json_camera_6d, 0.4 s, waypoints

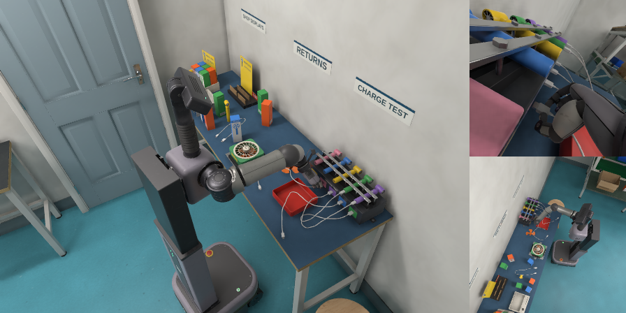R 413 142 1587, 44 56 70, 37 60 -71, 6, tips 14 26 91, 15 50 92, 6 38 53, -8 36 47. Base. Camera 1260, -9 -72 -69
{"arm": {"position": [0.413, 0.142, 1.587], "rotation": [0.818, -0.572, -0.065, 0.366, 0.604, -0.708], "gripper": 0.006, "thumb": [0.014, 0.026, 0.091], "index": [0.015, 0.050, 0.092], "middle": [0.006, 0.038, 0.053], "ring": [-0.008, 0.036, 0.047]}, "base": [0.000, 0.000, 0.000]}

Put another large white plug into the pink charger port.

{"arm": {"position": [0.418, 0.141, 1.588], "rotation": [0.819, -0.571, -0.066, 0.365, 0.605, -0.708], "gripper": 0.000, "thumb": [0.016, 0.037, 0.087], "index": [0.018, 0.037, 0.083], "middle": [0.006, 0.037, 0.053], "ring": [-0.008, 0.036, 0.047]}, "base": [0.000, 0.000, 0.000]}
